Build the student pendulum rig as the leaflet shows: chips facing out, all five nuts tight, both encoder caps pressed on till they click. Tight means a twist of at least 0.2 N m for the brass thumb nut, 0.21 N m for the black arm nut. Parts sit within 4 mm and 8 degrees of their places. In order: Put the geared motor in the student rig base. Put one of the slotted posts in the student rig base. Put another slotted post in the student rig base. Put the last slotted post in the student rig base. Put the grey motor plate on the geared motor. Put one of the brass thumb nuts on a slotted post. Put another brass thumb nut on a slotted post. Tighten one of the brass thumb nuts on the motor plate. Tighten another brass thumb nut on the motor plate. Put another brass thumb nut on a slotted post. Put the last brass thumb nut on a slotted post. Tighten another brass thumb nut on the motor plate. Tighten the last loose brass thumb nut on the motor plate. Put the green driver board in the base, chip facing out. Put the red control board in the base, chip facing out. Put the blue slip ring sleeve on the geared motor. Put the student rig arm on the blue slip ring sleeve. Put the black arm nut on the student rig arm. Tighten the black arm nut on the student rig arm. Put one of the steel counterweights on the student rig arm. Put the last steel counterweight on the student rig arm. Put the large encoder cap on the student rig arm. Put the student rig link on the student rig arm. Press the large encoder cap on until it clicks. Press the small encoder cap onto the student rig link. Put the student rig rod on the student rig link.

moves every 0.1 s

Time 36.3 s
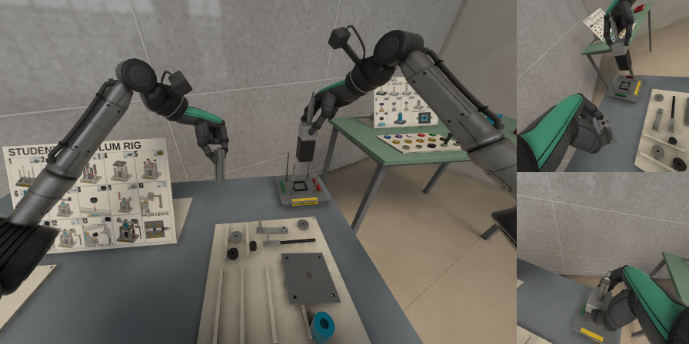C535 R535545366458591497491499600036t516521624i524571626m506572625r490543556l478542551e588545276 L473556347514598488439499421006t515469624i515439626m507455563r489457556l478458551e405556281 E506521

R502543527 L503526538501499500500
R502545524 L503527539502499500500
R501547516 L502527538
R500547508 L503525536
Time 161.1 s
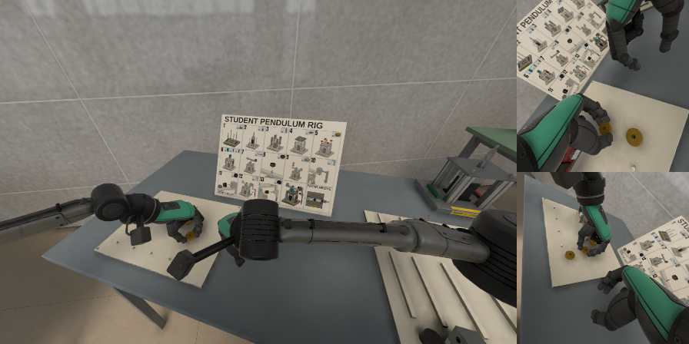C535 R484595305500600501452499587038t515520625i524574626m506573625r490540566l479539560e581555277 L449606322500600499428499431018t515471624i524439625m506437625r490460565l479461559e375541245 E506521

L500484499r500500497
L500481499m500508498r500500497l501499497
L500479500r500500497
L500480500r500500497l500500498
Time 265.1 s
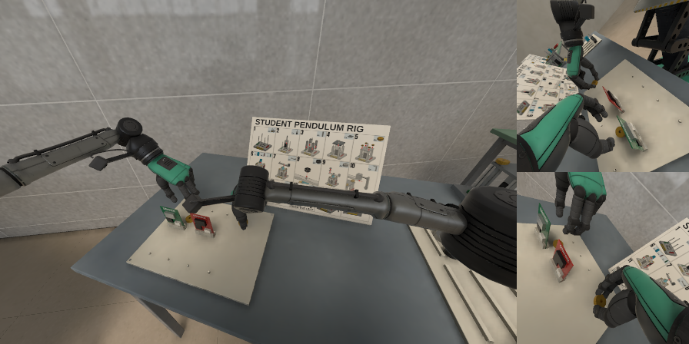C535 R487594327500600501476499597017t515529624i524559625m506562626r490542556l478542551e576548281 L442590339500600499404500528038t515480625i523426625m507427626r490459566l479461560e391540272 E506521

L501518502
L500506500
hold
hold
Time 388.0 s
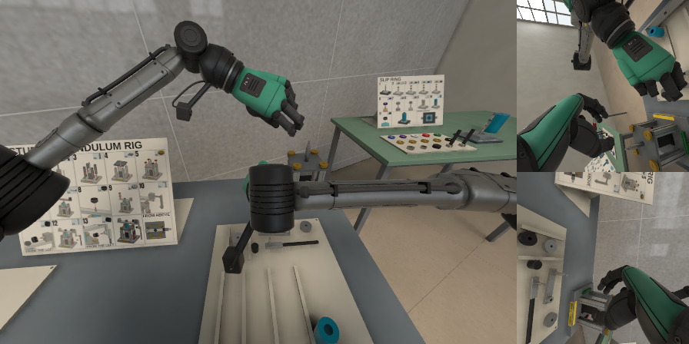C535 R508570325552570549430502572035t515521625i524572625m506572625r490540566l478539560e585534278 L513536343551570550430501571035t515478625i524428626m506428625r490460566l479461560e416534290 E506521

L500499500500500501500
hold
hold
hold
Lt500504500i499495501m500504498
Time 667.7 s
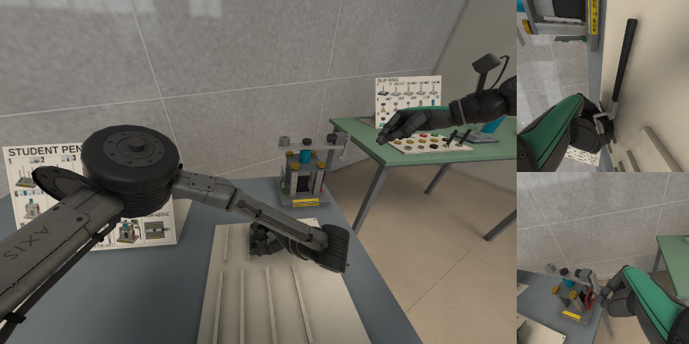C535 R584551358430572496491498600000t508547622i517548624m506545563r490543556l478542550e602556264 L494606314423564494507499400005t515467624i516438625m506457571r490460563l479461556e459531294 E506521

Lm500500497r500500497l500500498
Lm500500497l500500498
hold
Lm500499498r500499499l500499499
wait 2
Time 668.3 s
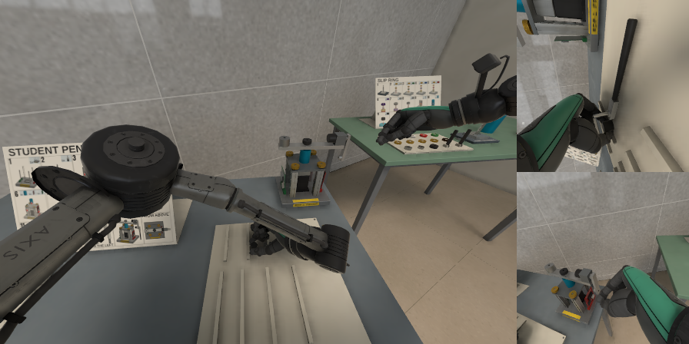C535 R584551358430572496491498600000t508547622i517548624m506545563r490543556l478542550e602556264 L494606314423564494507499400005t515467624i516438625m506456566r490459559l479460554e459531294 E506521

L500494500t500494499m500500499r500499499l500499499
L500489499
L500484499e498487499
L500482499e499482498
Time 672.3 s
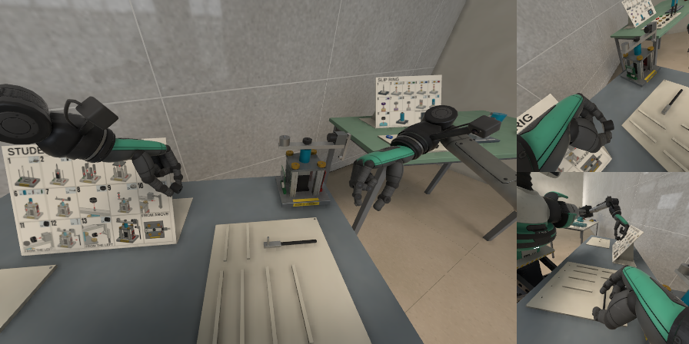C535 R557568315476585452403476506016t515525624i515568626m506544574r490541566l479539560e604558261 L452559320525596493473500404005t515467624i516438625m507456565r490459558l478459553e374532241 E506521

R488507488504482500500e496493507
R488507491505482500500e494491509
R487508494505482500500e493488511
R488507495505482500500e493485512
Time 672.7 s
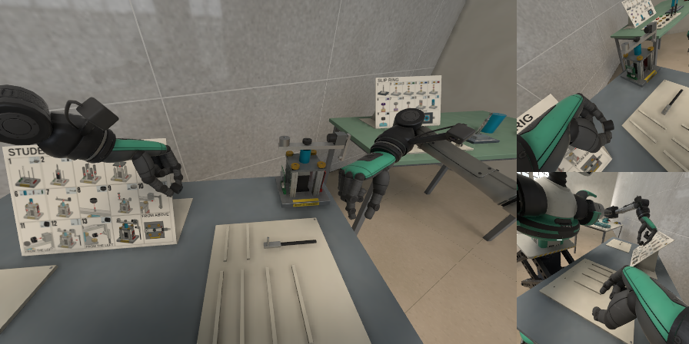C535 R552571311490588454405477478016t515525624i515568626m506544574r490541566l479539560e602554264 L452560320525597493473500404005t515467624i516438625m507456565r490459558l478459553e374532241 E506521

R489507497504482500500e490488513
R488507498504481500500e487490514
R488507498505481499500e486490513
R488507498505482499500e488486511
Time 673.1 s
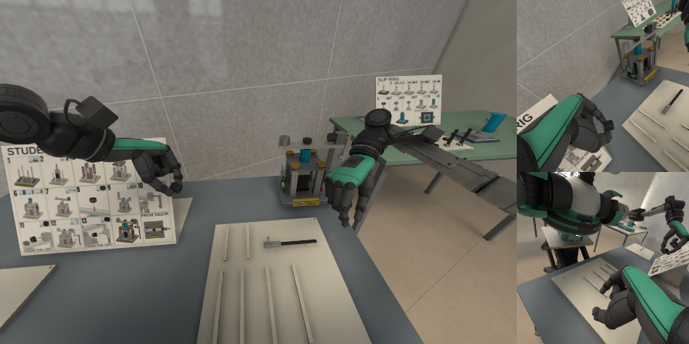C535 R548575310503591459415480452016t515525624i515568626m506544574r490541566l479539560e598549269 L452559320525597493473500404005t515467624i516438625m507456565r490459558l478459553e374532241 E506521

R488507498505482500500e489482511
R489507498505482500500e489482510
R489507498505482500500e488483510
R489507498505482500500e487485509
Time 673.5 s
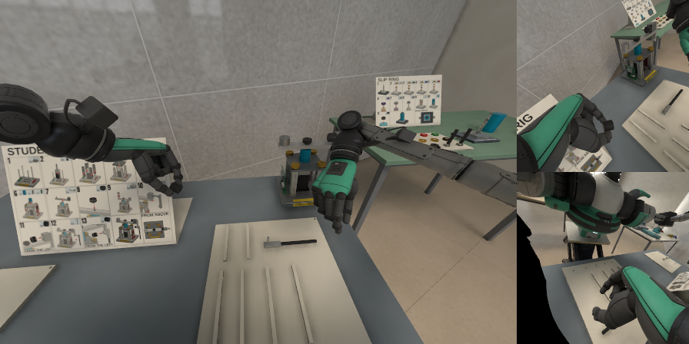C535 R543578310513594467431485429016t515525624i515568626m506544574r490541566l479539560e593541274 L452559320525597493473500404005t515467624i516438625m507456565r490459558l478459553e374532241 E506521

R488507497505482500500e486487509
R488506497505482500500e486488508
R489507498505482499500e486490507
R489508498505482499500e486492507
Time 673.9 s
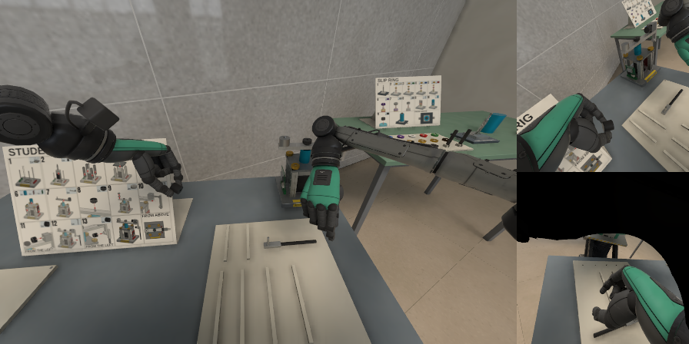C535 R539581310521595479452491413016t515525624i515568626m506544574r490541566l479539560e587537277 L452560320525597493473500404005t515467624i516438625m507456565r490459558l478459553e374532241 E506521

R489507497505481500500e487491506
R489507497504481500500e487487505
R489507497504482500500e486483505
R490507497504484500500e488485504
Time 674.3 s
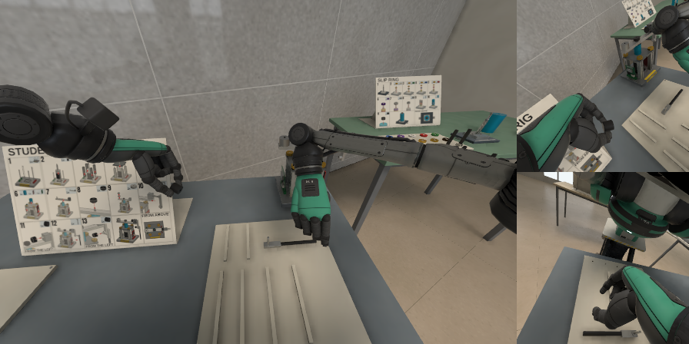C535 R534585309526596491478497403016t515525624i515568626m506544574r490541566l479539560e581532280 L452560320525597493473500404005t515467624i516438625m507456565r490459558l478459553e374532241 E506521

R492505498504486500500e490485502
R494505498503489500500e492487501
R496502499502494500500e495491500
hold
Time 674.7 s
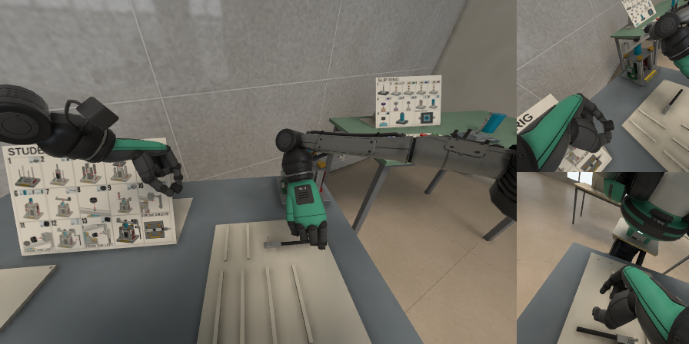C535 R532586309526596499491501400016t515525624i515568626m506544574r490541566l479539560e578527280 L452560320525597493473500404005t515467624i516438625m507456565r490459558l478459553e374532241 E506521

hold
hold
B500500501
B502504511
R500500499 B504510525
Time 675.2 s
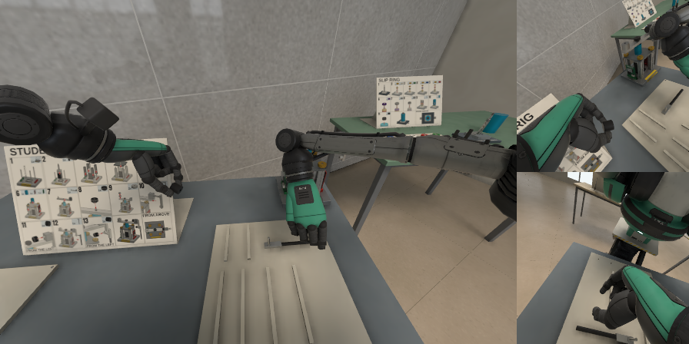C535 R532586309526597499490501400016t515525624i515568626m506544574r490541566l479539560e577526281 L452559320525597493473500404005t515467624i516438625m507456565r490459558l478459553e373532241 E506521

B505514533
B504512529
B502507517
B502506515
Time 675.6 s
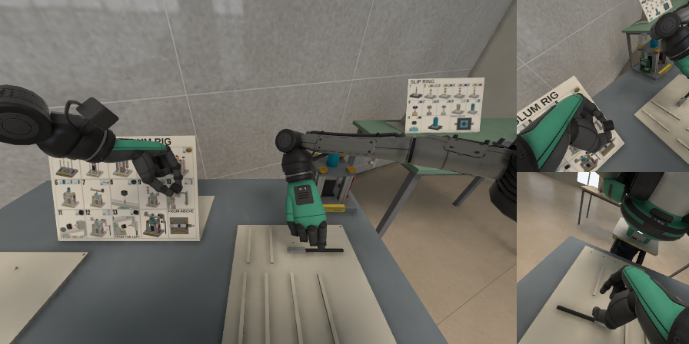C535 R532586308527596498490501400016t515525624i515568626m506544574r490541566l479539560e579526280 L452560320526596493473500404005t515467624i516438625m507456565r490459558l478459553e375532240 E506521

B504510525
B506513533
R495500502 B505512527
B503506513
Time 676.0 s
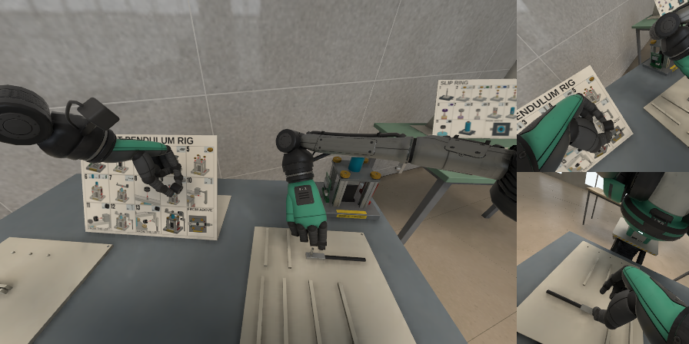C535 R532586308527596498490501400016t515525624i515568626m506544574r490541566l479539560e579526280 L452560320525596493473500404005t515467624i516438625m507456565r490459558l478459553e375532240 E506521

hold
hold
hold
hold
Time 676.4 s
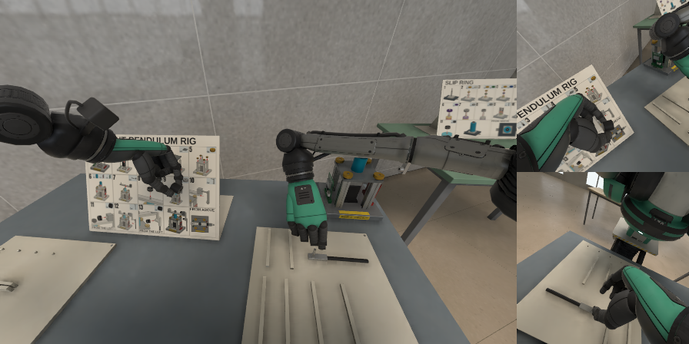C535 R532586309526597499490501400016t515525624i515568626m506544574r490541566l479539560e577527281 L452559320525597493473500404005t515467624i516438625m507456565r490459558l478459553e373532241 E506521

hold
hold
hold
hold
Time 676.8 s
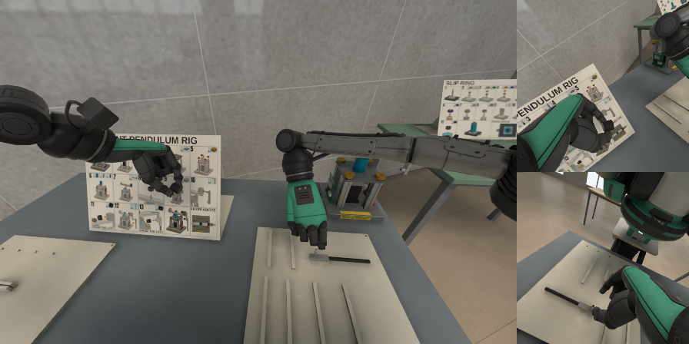C535 R532586309526596498490501400016t515525624i515568626m506544574r490541566l479539560e577526280 L452560320525597493473500404005t515467624i516438625m507456565r490459558l478459553e374532241 E506521

hold
R497505499 L498498501
R495510497500499501500 L497496501
R497514497
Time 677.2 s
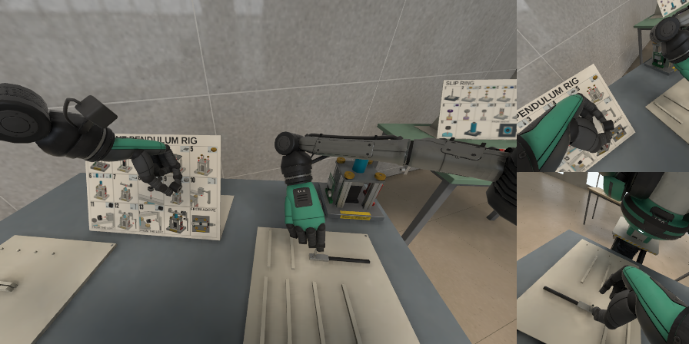C535 R531589308526597499491501400016t515525624i515568626m506544574r490541566l479539560e577528281 L451559320525597493473500404005t515467624i516438625m507456565r490459558l478459553e374532241 E506521

R500514498 L499498500
R501510499
R500504500
hold
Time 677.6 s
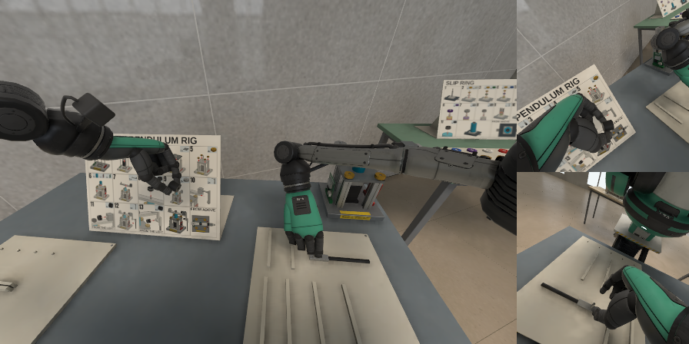C535 R531593308526597499491501400016t515525624i515568626m506544574r490541566l479539560e577530281 L451559320525597493473500404005t515467624i516438625m507456565r490459558l478459553e374532241 E506521

hold
R502509501500501501500
R504519503499501502500
R505525503e499510501
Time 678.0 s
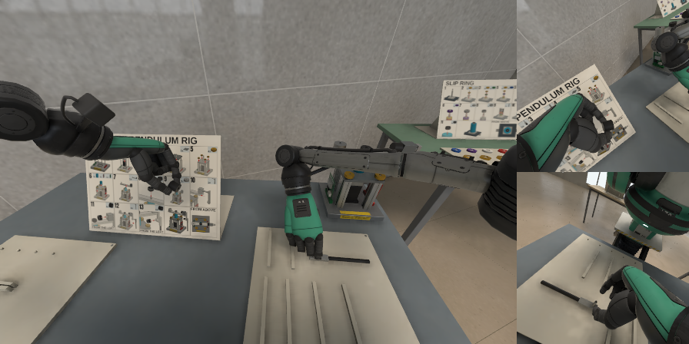C535 R532597309524597498490500400016t515525624i515568626m506544574r490541566l479539560e578532281 L451559320525597493473500404005t515467624i516438625m507456565r490459558l478459553e374532241 E506521

R504525502
R502521501
R502516500
R501509499
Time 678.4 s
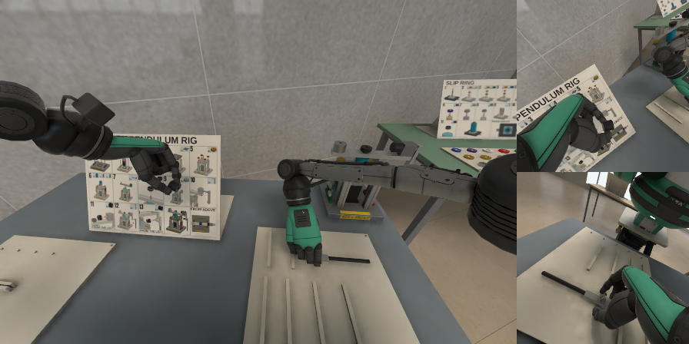C535 R533606309524597497490500400016t515525624i515568626m506544574r490541566l479539560e577536281 L451558320525597493473500404005t515467624i516438625m507456565r490459558l478459553e374532241 E506521

hold
R501502499500501501500
Rt500502501i500496500
Rt500504501i500494500
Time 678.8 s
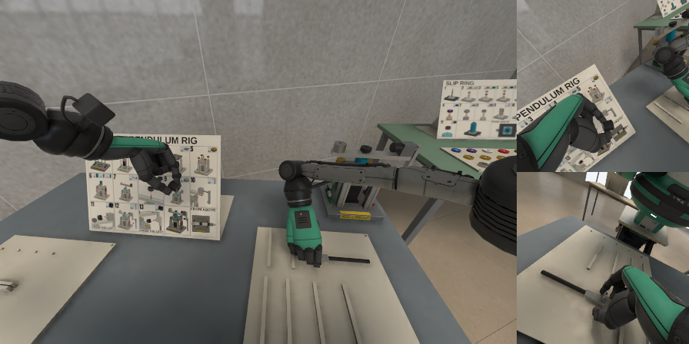C535 R533606309523597498490500401015t515525624i515568626m506544574r490541566l479539560e577536281 L451559320525597493473500404005t515467624i516438625m507456565r490459558l478459553e374532241 E506521

Rt500505500i500494500
Rt500507500i500494500
Ri501494500
Rt500507500i501493500
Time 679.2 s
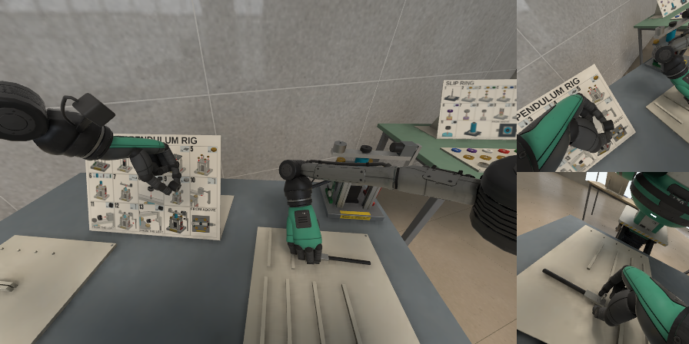C535 R533606309523597498489501401009t515528625i516560626m506544574r490541566l479539560e577536281 L451559320525597493473500404005t515467624i516438625m507456565r490459558l478459553e374532241 E506521

Rt500509499i501493500
Rt499509499i500493500
Rt500508498i501495498
R500503499t500516495i502487494m500500498r500500498l500500498
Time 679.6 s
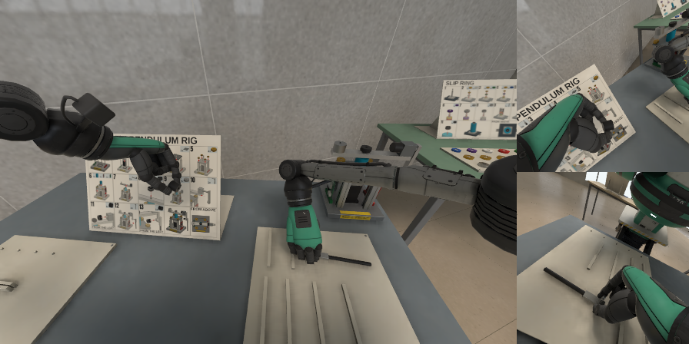C535 R533606309523597498489501401004t516530626i516555627m506544574r490541566l479539560e577536281 L451559320525597493473500404005t515467624i516438625m507456565r490459558l478459553e374532241 E506521

Rt502524491i504481491m500500497r500500497
Rt502525491i504480490m500500497l500500497
R501501500t501522493i503482492m500500497r500500497
R501499501t500519494i503483493m500500497r500500497l501501498
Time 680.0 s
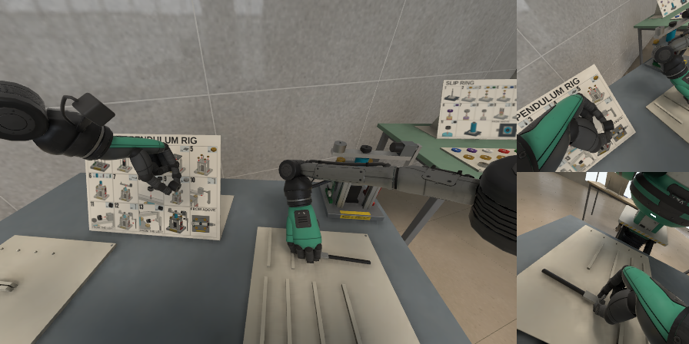C535 R533606309523597498489501401002t516532625i516555626m506544570r490541562l479539557e577536281 L451558320525597493473500404005t515467624i516438625m507456565r490459558l478459553e374532241 E506521

Rt501517495i503484494m500500497r500500497l501501498
R500497501t501514496i502487495m500500497r500500497l501501498
R500490500t501509498i501491497m500500497l500500498
R500483499t501507498i501493497m500500497r500501498l500500498
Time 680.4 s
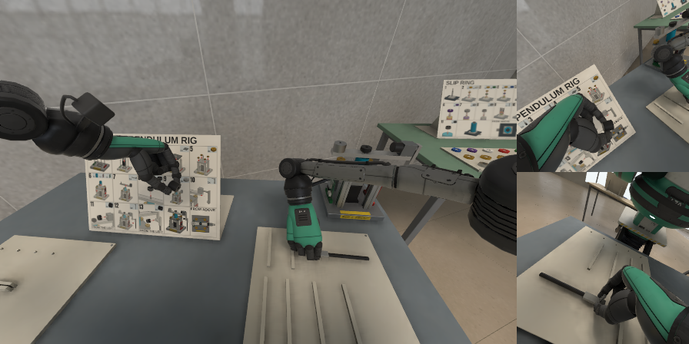C535 R533604310523597498490500401003t514532625i516556626m507544566r490541559l479540554e577536281 L451558320525597493473500404005t515467624i516438625m507456565r490459558l478459553e374532241 E506521

R499479498i501492497e502487499
R498479495500501499500m500501500r499501500
R494484488500504499500t502508498m500500501
R491490482500506499500
